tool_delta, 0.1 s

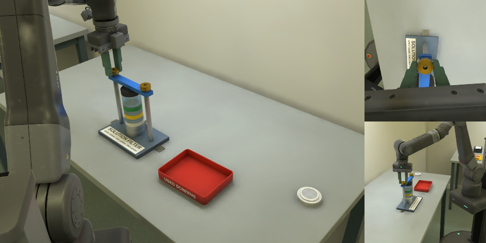R -218 469 1000, 0 100 0, 60 0 80, 28. Camera 668, -2 55 84, 100 4 0

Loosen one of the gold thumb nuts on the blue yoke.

R500500501500500441472
